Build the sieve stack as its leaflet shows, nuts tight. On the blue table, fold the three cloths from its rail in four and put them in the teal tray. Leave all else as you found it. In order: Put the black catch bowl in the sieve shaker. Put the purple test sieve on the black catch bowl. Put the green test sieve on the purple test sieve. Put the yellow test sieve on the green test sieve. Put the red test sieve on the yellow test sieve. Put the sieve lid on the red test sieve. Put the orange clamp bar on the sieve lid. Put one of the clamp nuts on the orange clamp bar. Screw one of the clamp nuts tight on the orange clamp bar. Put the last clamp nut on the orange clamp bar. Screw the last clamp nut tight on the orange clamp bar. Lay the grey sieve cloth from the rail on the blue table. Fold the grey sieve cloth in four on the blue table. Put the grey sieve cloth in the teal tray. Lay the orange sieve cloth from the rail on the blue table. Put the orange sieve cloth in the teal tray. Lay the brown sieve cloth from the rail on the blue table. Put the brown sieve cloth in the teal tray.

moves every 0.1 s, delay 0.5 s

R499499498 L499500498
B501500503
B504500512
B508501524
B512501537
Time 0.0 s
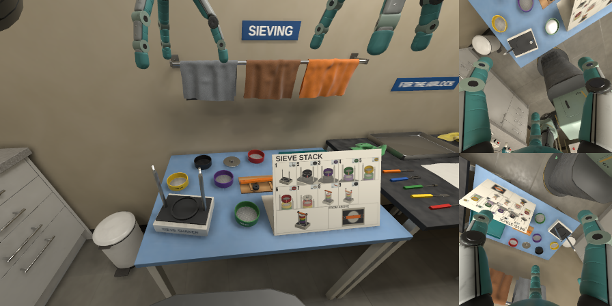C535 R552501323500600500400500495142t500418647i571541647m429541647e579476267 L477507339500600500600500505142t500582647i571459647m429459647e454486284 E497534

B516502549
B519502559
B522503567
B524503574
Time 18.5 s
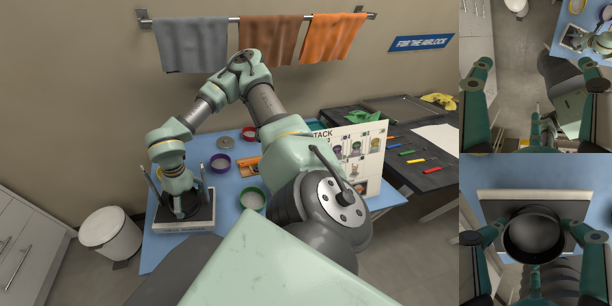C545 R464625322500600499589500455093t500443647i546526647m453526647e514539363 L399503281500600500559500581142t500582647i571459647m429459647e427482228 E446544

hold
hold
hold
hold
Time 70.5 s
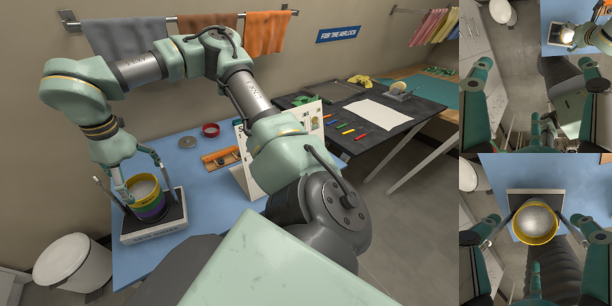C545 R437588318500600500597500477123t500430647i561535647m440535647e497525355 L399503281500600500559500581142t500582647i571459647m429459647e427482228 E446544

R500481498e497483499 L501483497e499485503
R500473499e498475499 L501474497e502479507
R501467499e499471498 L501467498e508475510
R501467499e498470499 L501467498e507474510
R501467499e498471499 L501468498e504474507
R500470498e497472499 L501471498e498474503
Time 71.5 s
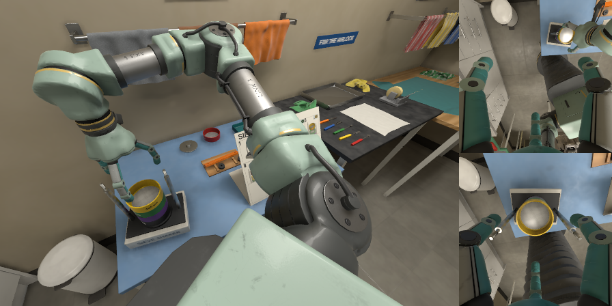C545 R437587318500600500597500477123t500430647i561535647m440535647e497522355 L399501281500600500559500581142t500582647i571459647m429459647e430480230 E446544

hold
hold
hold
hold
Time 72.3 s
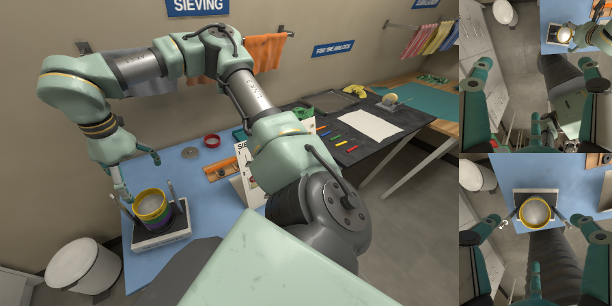C545 R437588318500600500597500477123t500430647i561535647m440535647e497525355 L399503281500600500559500581142t500582647i571459647m429459647e427482228 E446544

B506476561
B506476561
B506479553
B504485538
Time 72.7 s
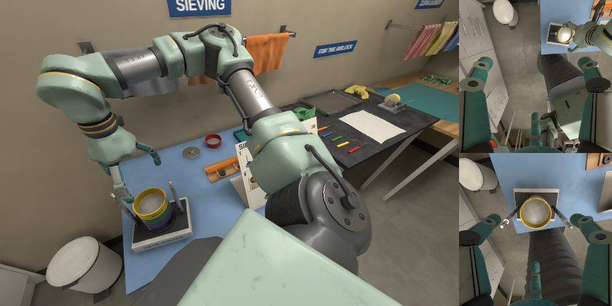C545 R437588318500600500597500477123t500430647i561535647m440535647e495525356 L399503281500600500559500581142t500582647i571459647m429459647e428482229 E446544

B502493519
R499498495
R500498495501500500500
hold
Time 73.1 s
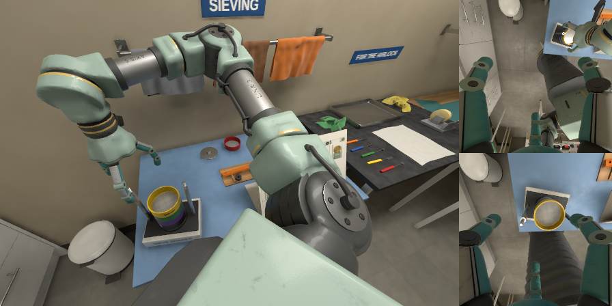C545 R437588318500600500597500477123t500430647i561535647m440535647e495525355 L399503281500600500559500581142t500582647i571459647m429459647e428482227 E446544

hold
hold
hold
hold
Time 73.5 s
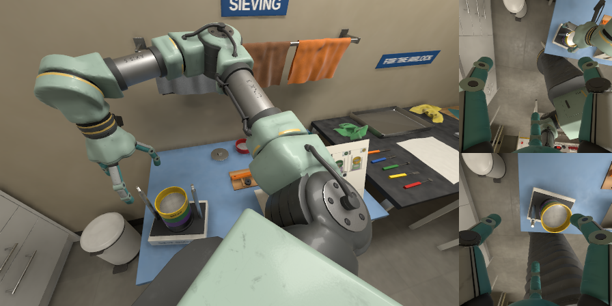C545 R437588317500600500597500477123t500430647i561535647m440535647e496524354 L399503281500600500559500581142t500582647i571459647m429459647e427481227 E446544

hold
hold
R506498507500503500500 L501500496
R511498519500507500500
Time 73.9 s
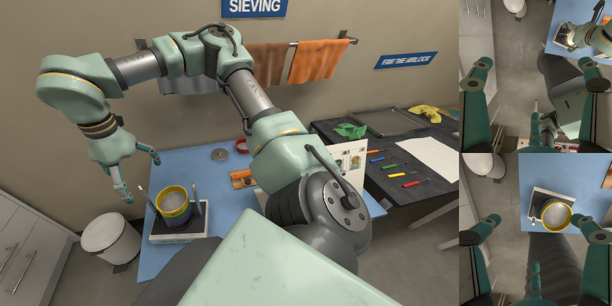C545 R437588318500600501597500477123t500430647i561535647m440535647e496525355 L399503281500600500559500581142t500582647i571459647m429459647e427482228 E446544

R519499534500511500500
R524498544501514501500
R527498549501516501500
R528498550501517500500
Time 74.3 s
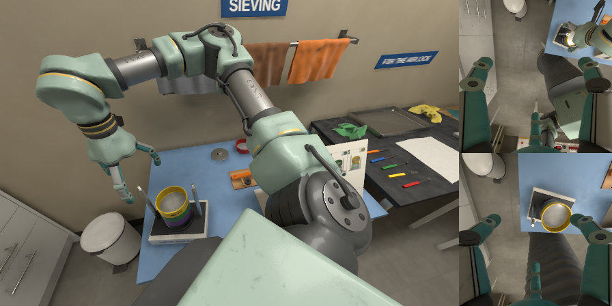C545 R437588318500600501597500477123t500430647i561535647m440535647e497525355 L399503281500600500559500581142t500582647i571459647m429459647e428482228 E446544

R528498550501517500500
R528499550501517500500
R529502548501517500500
R530507546501517500500
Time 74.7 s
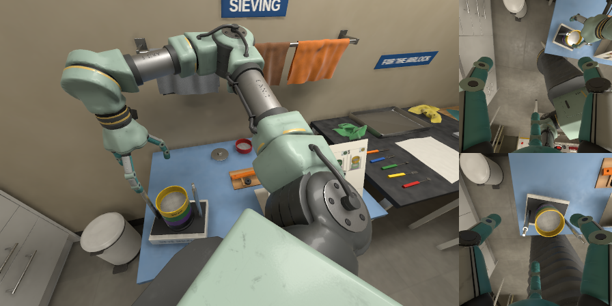C545 R443588330500600501594501465123t500430647i561535647m440535647e510526359 L399503281500600500559500581142t500582647i571459647m429459647e428482228 E446544

R532515542501517500500
R533523538501517500500
R534529534501517500500
R534532532501517500500
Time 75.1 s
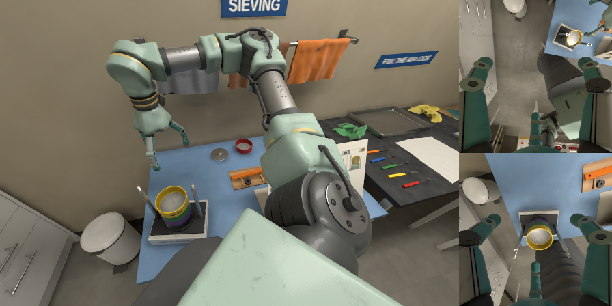C545 R453588348499600501584501446123t500430647i561535647m440535647e524529362 L399503281500600500559500581142t500582647i571459647m429459647e427482228 E446544

R534533531501517500500
R534533531501517500500
R534532531501517501500
R535532531501517501500
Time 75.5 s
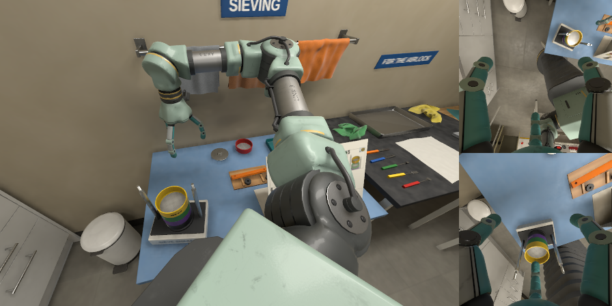C545 R464594363499600502571501430123t500430647i561535647m440535647e536535364 L399503281500600500559500581142t500582647i571459647m429459647e427482228 E446544

R535532531501517500500
R535533531501517500500
R534533532501517500500e515512497
R534533531501516501500
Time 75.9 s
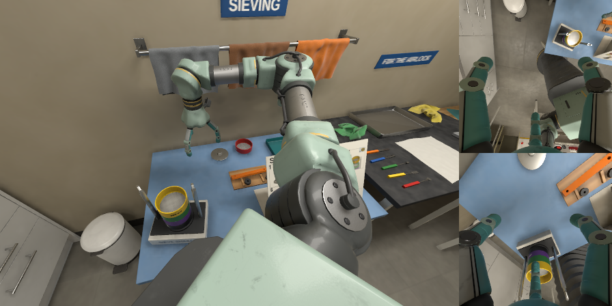C545 R475606374500600502556502417123t500430647i561535647m440535647e547543364 L399503281500600500559500581142t500582647i571459647m429459647e427482228 E446544

R533532532501517501500
R534531532501517501500t500499500i501501500m499501500
R533530534502518500500
R533529535502519501500
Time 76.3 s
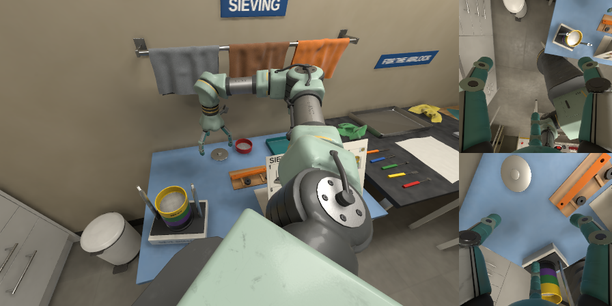C545 R487618386500600503537503407123t500430647i561535647m440535647e555549362 L399503281500600500559500581142t500582647i571459647m429459647e427482228 E446544

R532529536502520501500
R533529536502520501500t500499500m499500500
R532529536503519501500
R532528536503518501500
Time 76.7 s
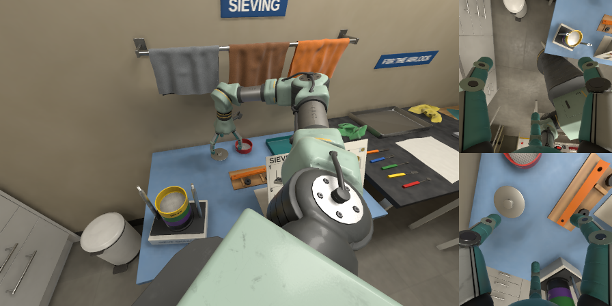C545 R499630398500600503518503402124t500430647i561535647m439535647e558553361 L399503281500600500559500581142t500582647i571459647m429459647e427482228 E446544

R528523535502515501500
R523518533501510501500
R516511528501505500500
R511507521
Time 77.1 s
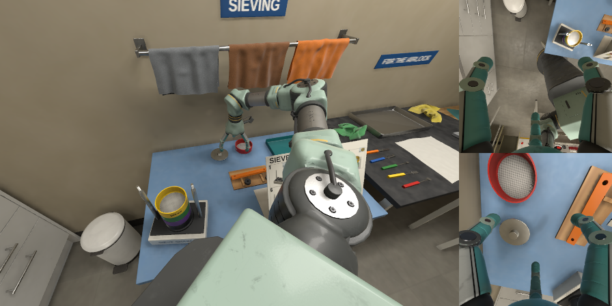C545 R510641411500600505494505400126t500429647i561535647m439535647e557557361 L399503281500600500559500581142t500582647i571459647m429459647e426482227 E446544

R506502512
hold
hold
hold
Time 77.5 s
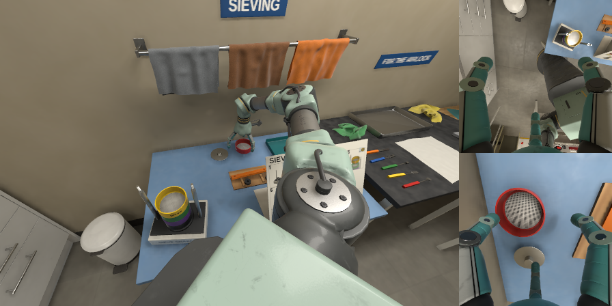C545 R519650423500600506478506403127t500428647i561536647m438535647e550562363 L399503281500600500559500581142t500582647i571459647m429459647e426482227 E446544

hold
hold
hold
hold
